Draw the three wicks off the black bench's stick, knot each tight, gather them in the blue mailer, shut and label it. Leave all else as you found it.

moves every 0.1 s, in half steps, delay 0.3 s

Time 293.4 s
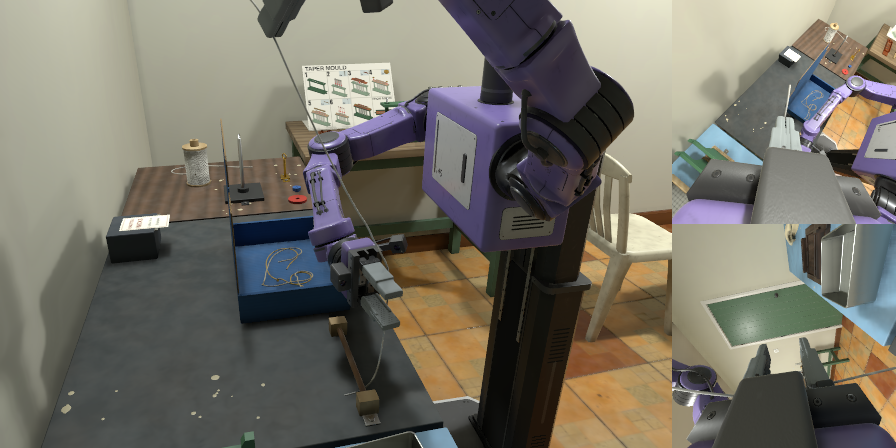C524 R522607413538506407498600505043e498592547 L477510419455568558578499562000e558531403

R499432530 L509614508491514494500e540564428
R489424533 L528640515489514494500
R486422536 L540652517487514492500
R484430538 L548652516485516491500
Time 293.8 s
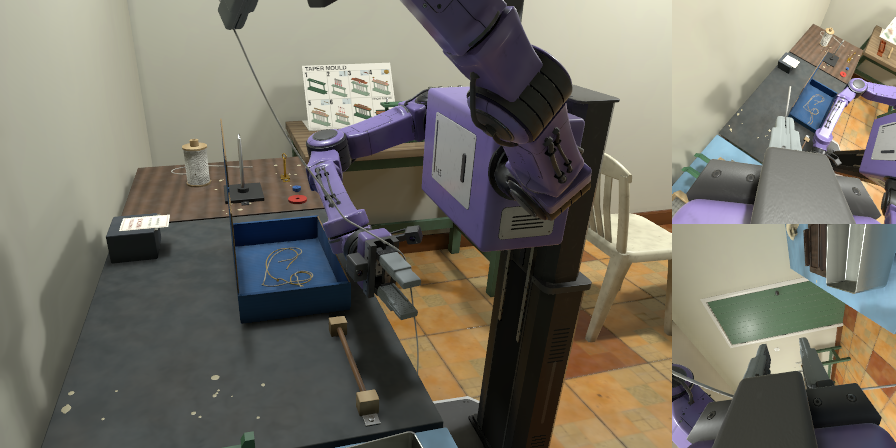C524 R526602416537506407498600505043e496588550 L469514419458568560582500557000e554533403

R485440540 L557652511486516490500
R487458540 L570646503484516489500
R490472539 L580644495483518491500
R492482539 L587640490483518491500
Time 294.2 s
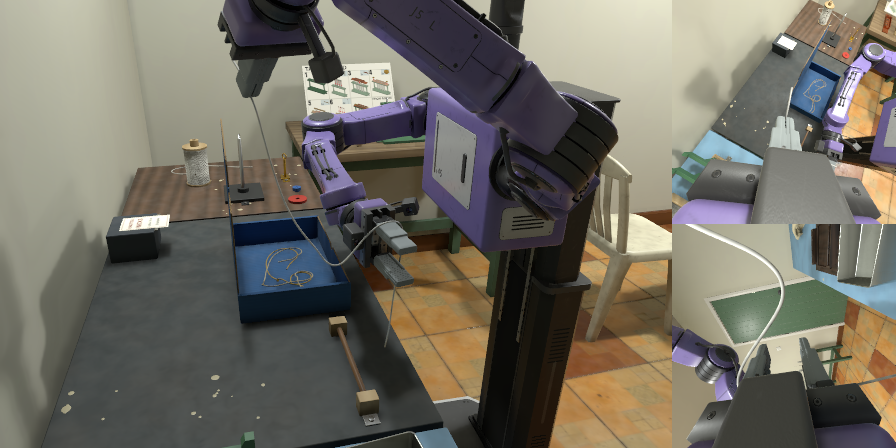C524 R524591421538506407498600506043e492579555 L475536421465573558586500551000e564545391

R492486537 L591636487483518491500
R494488536 L597628488485516491500
R493492529 L607616487485512491500
R497494520 L619600489489510492500
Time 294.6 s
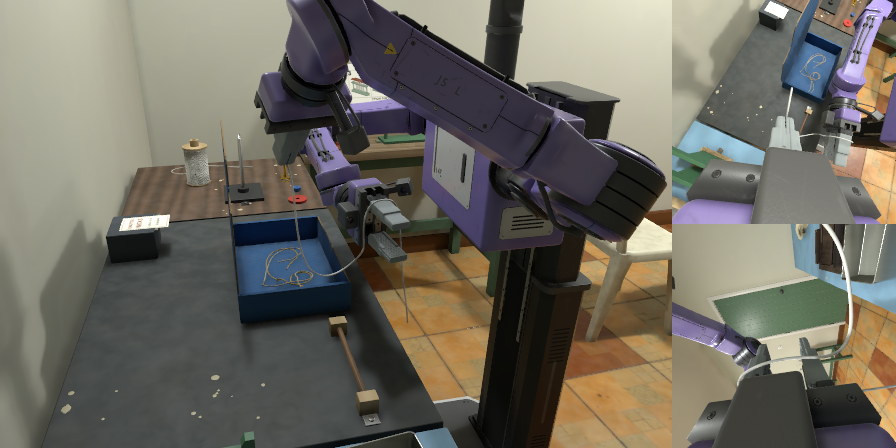C524 R523586427538506407498600505043e491576561 L486558421472579555590501544000e576556385

R498496512 L632584489489506494500
L637570490493504495500
L637560494493502495500e607592516
L614548507e588576521
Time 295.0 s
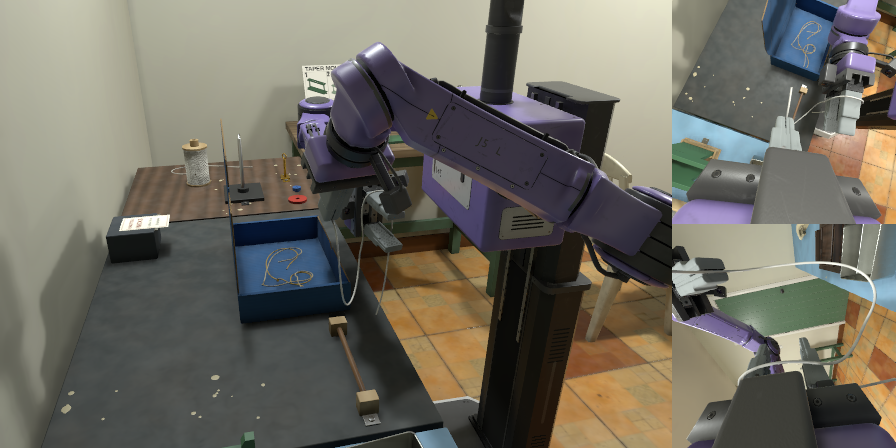C524 R522585431538506408498600505043e490575565 L502575419479584550592501538000e590569382

L586536518495500495500
L547520534
L515506543
L497498542
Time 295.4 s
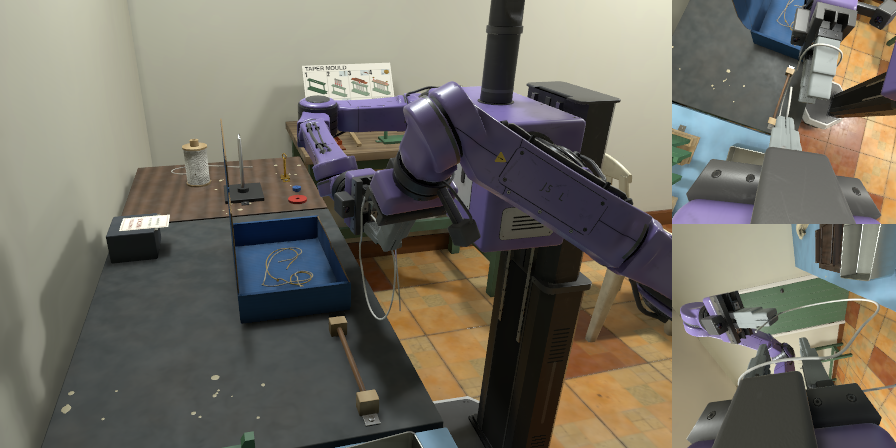C524 R522585431538506408498600505043e490574565 L521584418480586548593501537000e604581385

L490496535
L492498523
R502500500
hold
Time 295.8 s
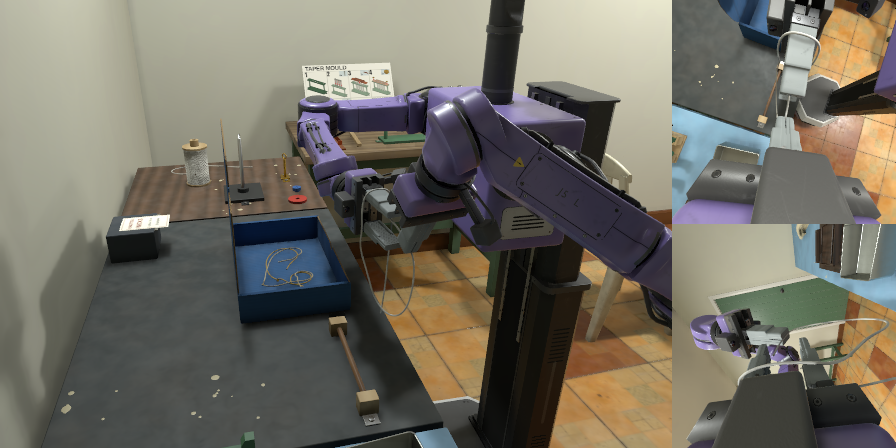C524 R522584431538506408498600505043e490575565 L525586424481587546593500537000e605582385

hold
hold
hold
hold
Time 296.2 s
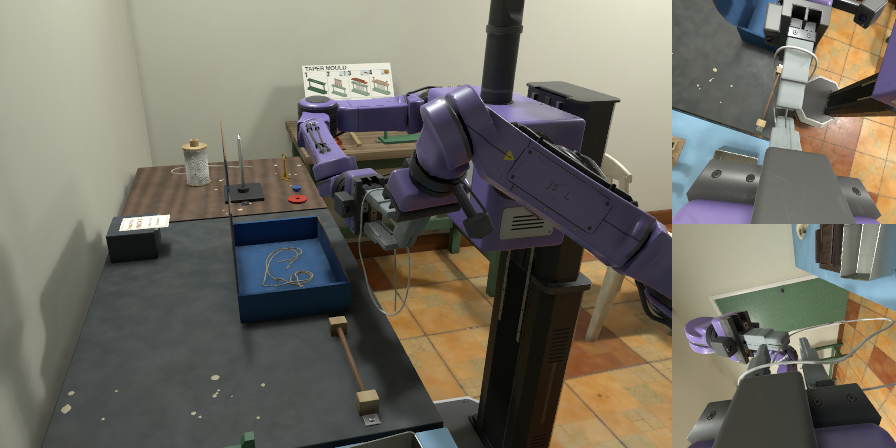C524 R522585431538506408498600505043e490575565 L524585426482587547593500537000e604581385

R500500500500500500460
R500500500500500500460
R500500500500500500469
hold
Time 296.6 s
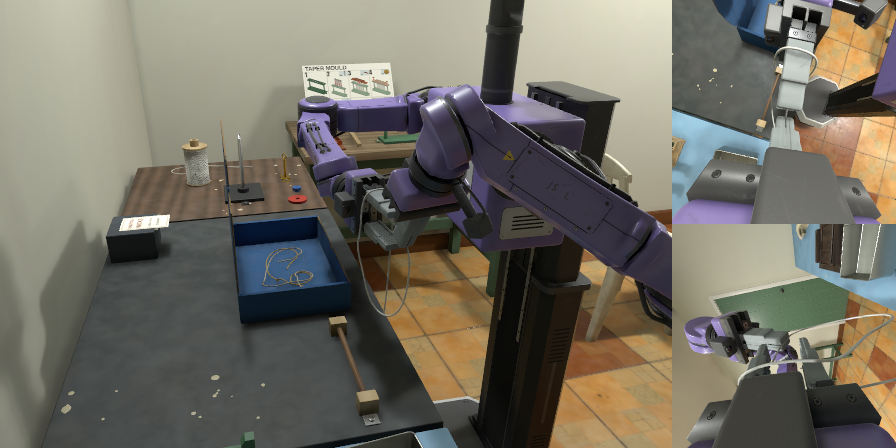C524 R522585431538506408498600505043e490575565 L524585426482586547593500537000e604581385

hold
hold
hold
hold
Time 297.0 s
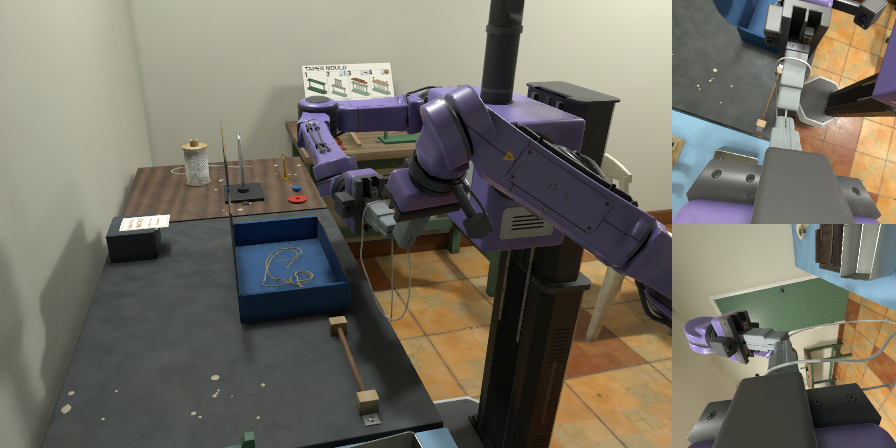C524 R522585431538506408498600505000e490575565 L524585426482586547593500537000e604581385

hold
hold
hold
L500498500500500500532
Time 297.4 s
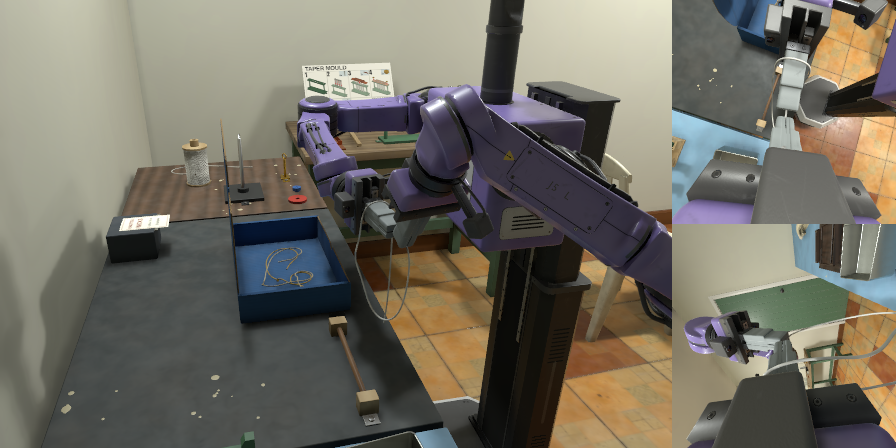C524 R522585431538506408498600505000e490575565 L524585426482586547593500537000e604581385

hold
hold
hold
hold
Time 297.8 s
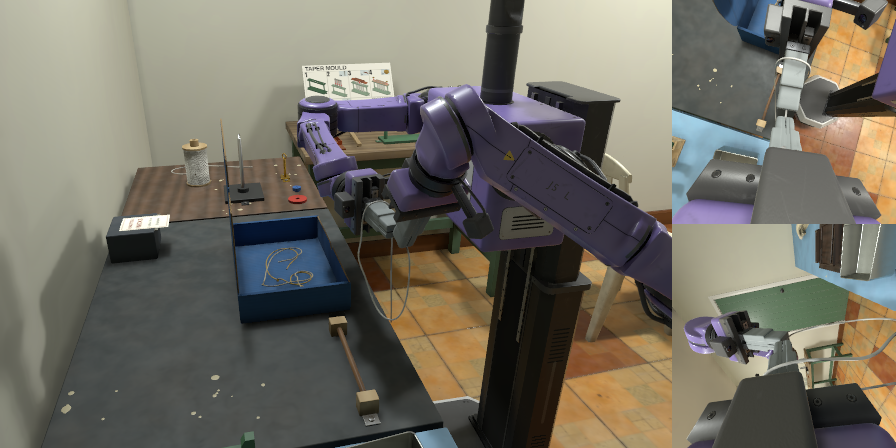C524 R522585431538506408498600505000e490575565 L524585426482586547593500537019e604581385

L503498494
L505494483502502502500
L506488466508508503500
L502484454513514504500
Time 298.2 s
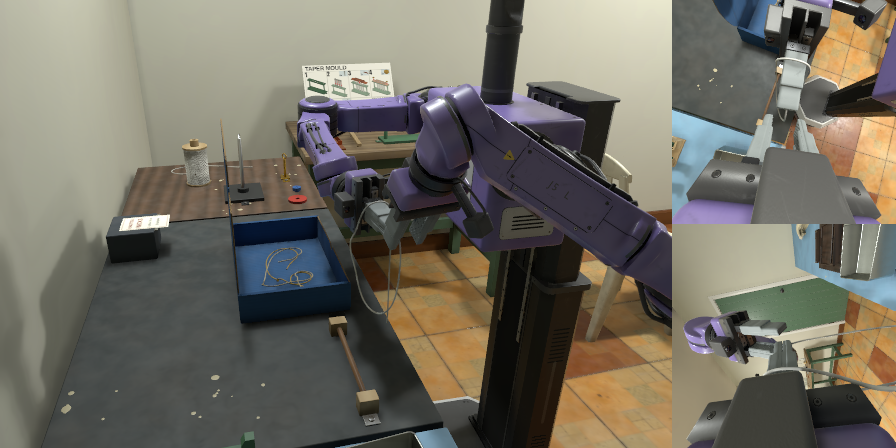C524 R522585431538506408498600505000e490575565 L524585426482586547593500537032e604581385

L497484447521522506500
L488488447527528507500
L481494456533534508500
L477502466536536506500
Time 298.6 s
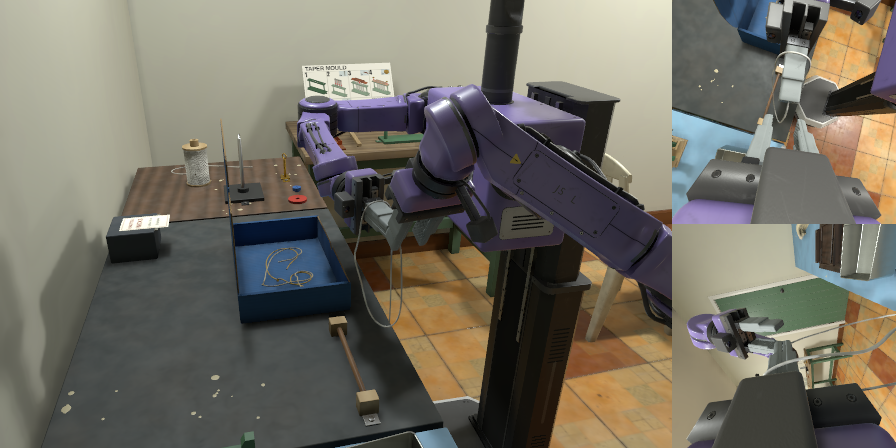C524 R522585431538506408498600505000e490575565 L524584422482584551594500534032e605582385

L475514478536536504500
L475522490536536500500
L476530498537536498500
L476532500539536496500
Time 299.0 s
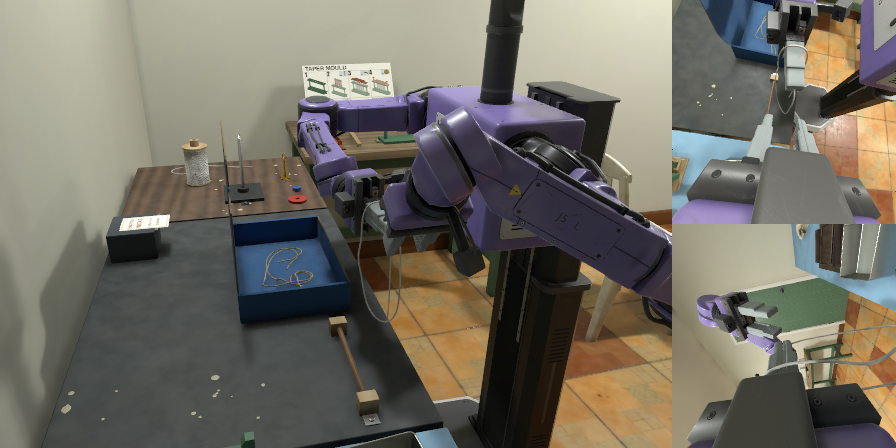C524 R522585431538506408498600505000e490575565 L522583415490574566599499517032e601579384

L475534502537536496500
L476534500537536496500
L476534500537536496500
L474532500539536496500
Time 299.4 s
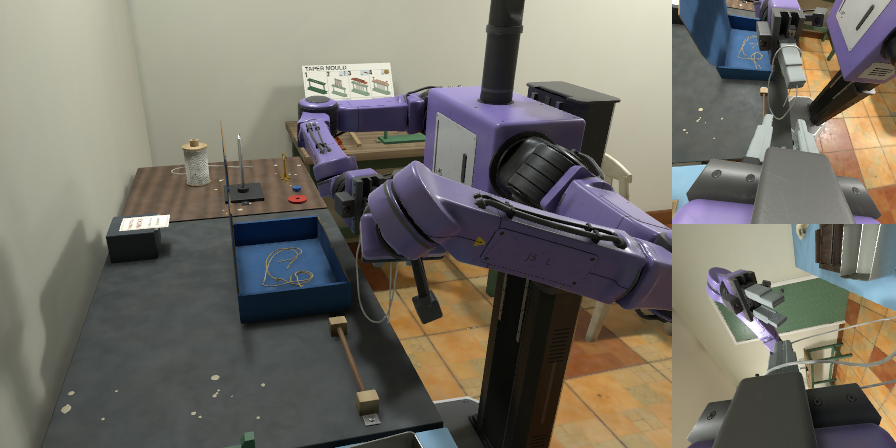C524 R522585431538506408498600505000e490575565 L518587414505560580600496497032e595575382

L476532500537534496500
L476530498535534496500
L480526499529528497500
L484520499523522498500
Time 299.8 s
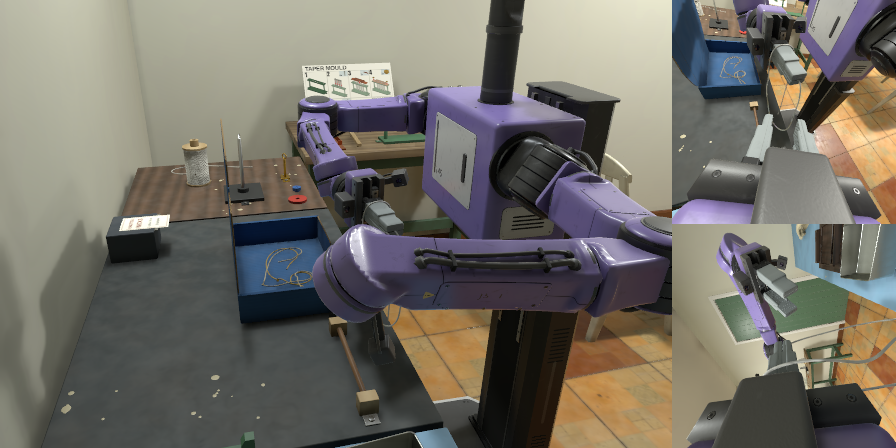C524 R522585431538506408498600505000e490575565 L514592414522542588597496477032e583570382

L490512500514514498500
hold
L498502500
hold
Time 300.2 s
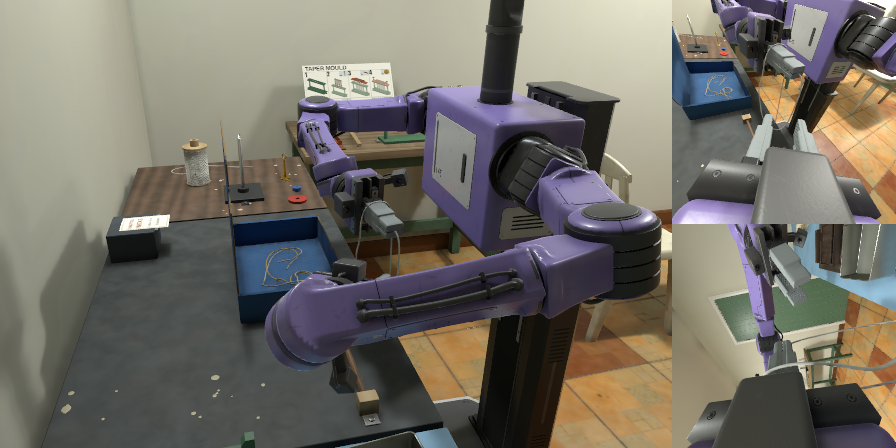C524 R522585431538506408498600505000e490575565 L511596414536528589593499463032e572567383

hold
hold
hold
hold
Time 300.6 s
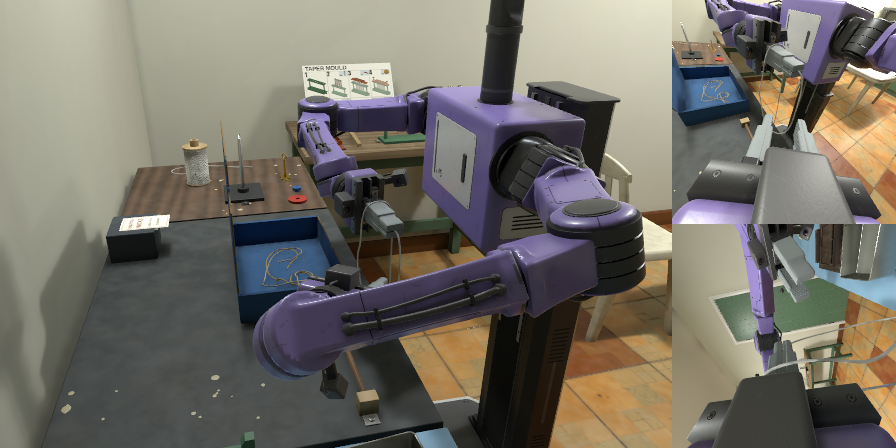C524 R522585431538506408498600505000e490575565 L511596414538526589592500461032e570567384

hold
hold
hold
hold
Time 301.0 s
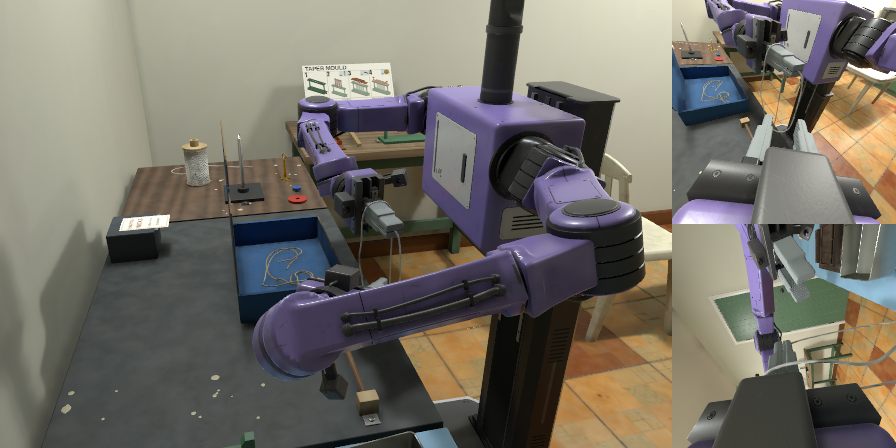C524 R522585431538506408498600505000e490575565 L511596414538526589592500461032e570567384

hold
hold
hold
hold
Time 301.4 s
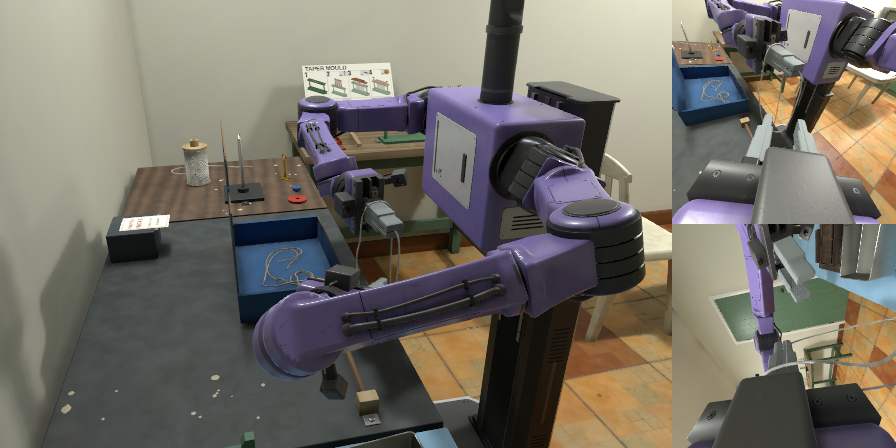C524 R522585431538506408498600505000e490575565 L511596414538526589592500461032e570567384

L503504519502500500495
L508510540
L513518571
L517524592
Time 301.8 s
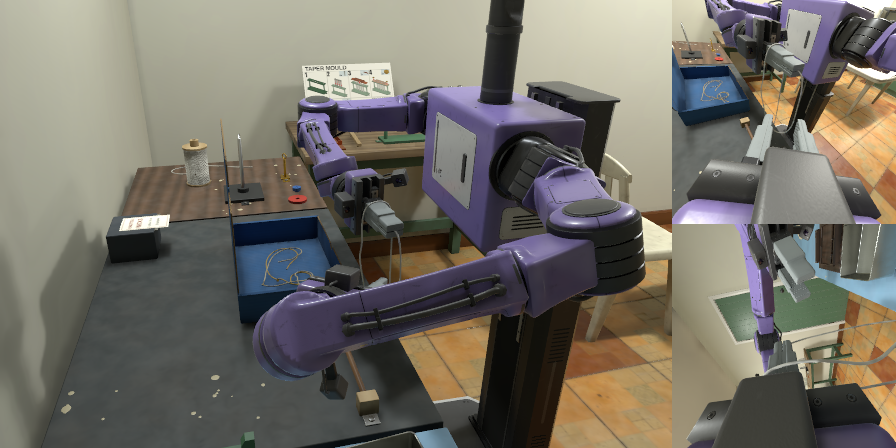C524 R522585431538506408498600505000e490575565 L511596414538526589592500461032e570567384

L524526601
L530528602
L533526595
L534524587
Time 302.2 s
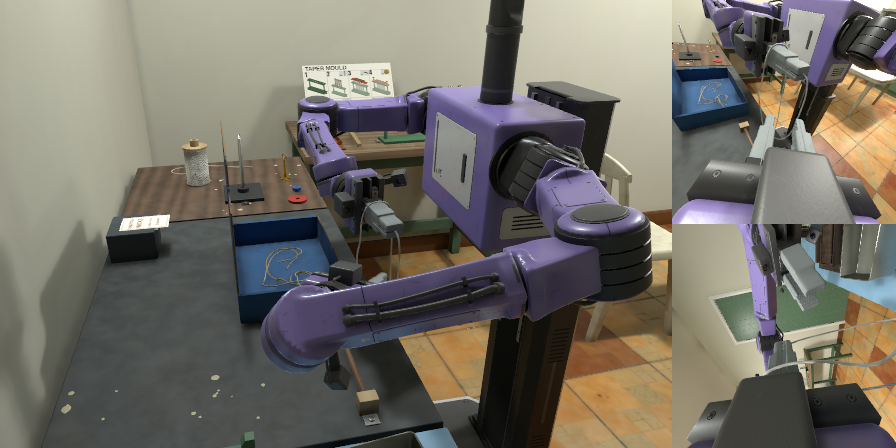C524 R522585431538506408498600505000e490575565 L513599423538525589592500460027e574569383

L532522574
L532520566
L530518562
L529516559
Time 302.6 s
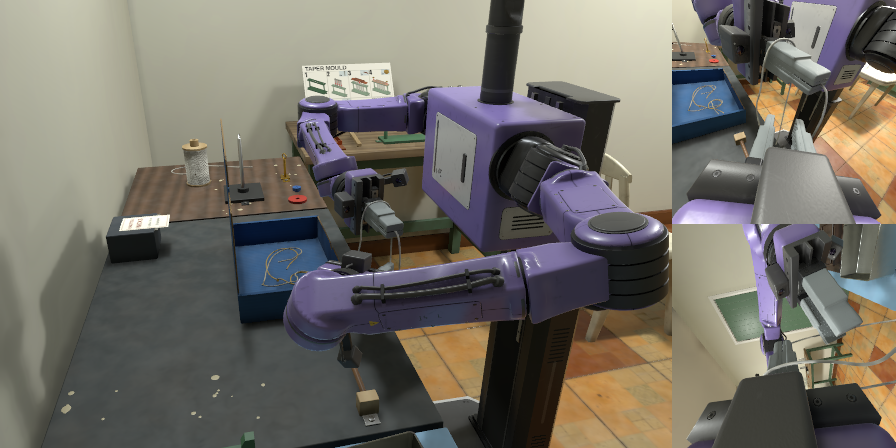C524 R522585431538506408498600505000e490575565 L517603437538525589592500460027e578571382

L524514553
L519512544
L512508528
hold
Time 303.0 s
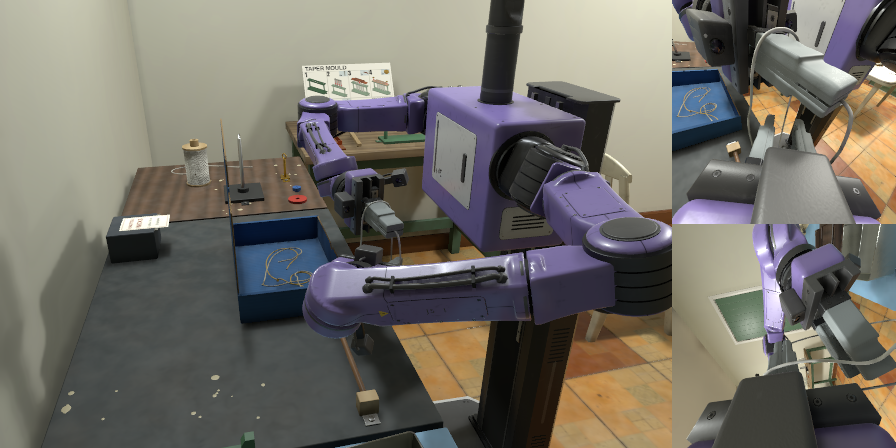C524 R522585431538506408498600505000e490575565 L522606447538525589592500461027e581572382

hold
hold
hold
hold
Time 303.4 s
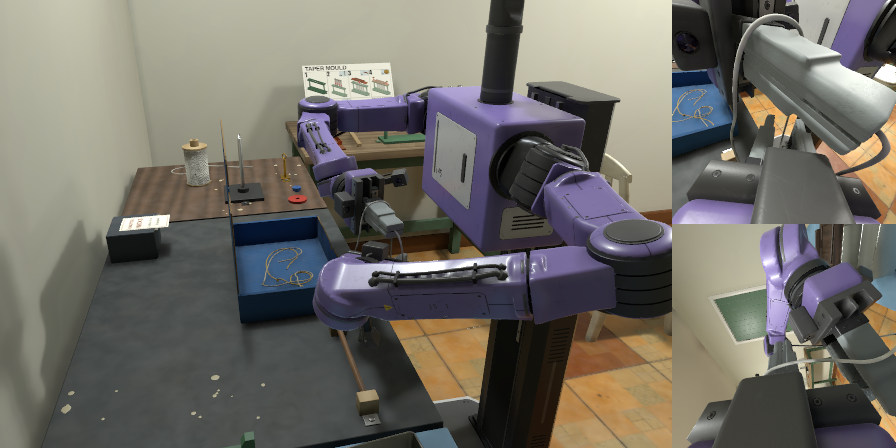C524 R522585431538506408498600505000e490575565 L524607451538525589592500461027e582573382

L500500500500500500473
hold
hold
hold
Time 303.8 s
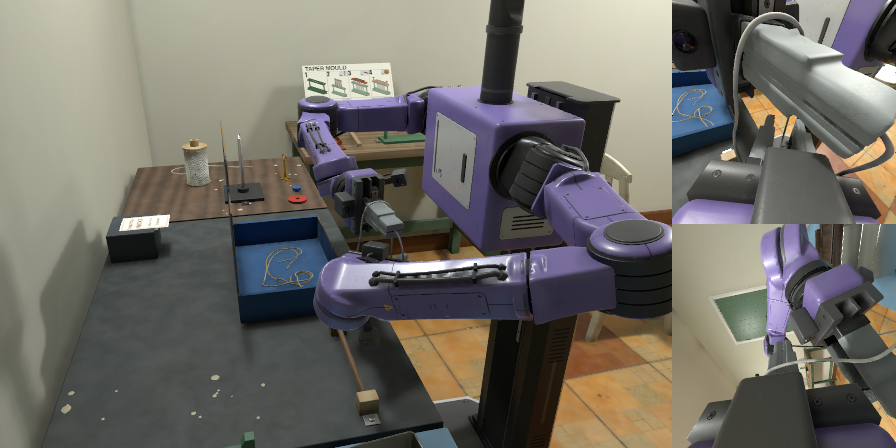C524 R522585431538506408498600505000e490575565 L524607451538525589592500461027e582573382

hold
hold
hold
hold
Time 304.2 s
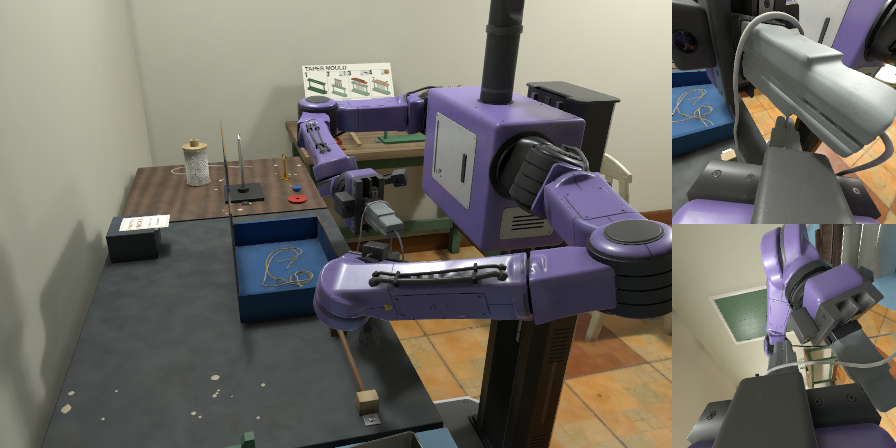C524 R522585431538506408498600505000e490575565 L524607451538525589592500461000e582573382

hold
L494496487
L487490469
L474482439
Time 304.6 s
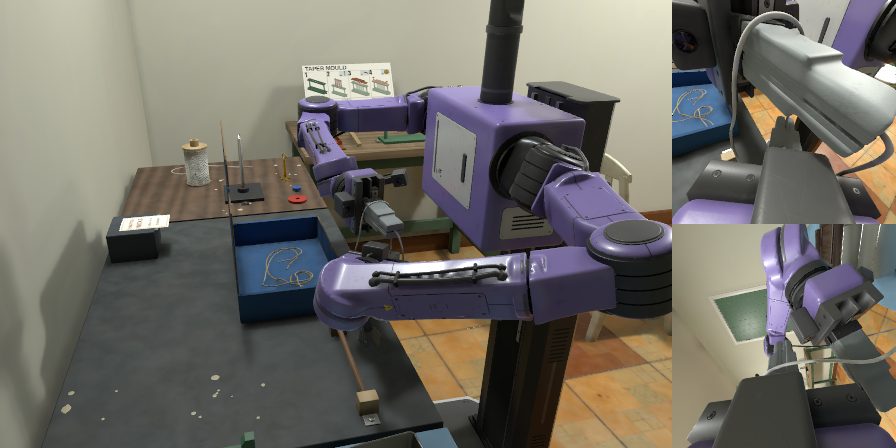C524 R522585431538506408498600505000e490575565 L524607451538525589592500461000e582573382

L462474413
R499500504 L451468393498498500500
R497498508504500503500 L448464382498496502500
R492494523512502504500 L454466387494490501500
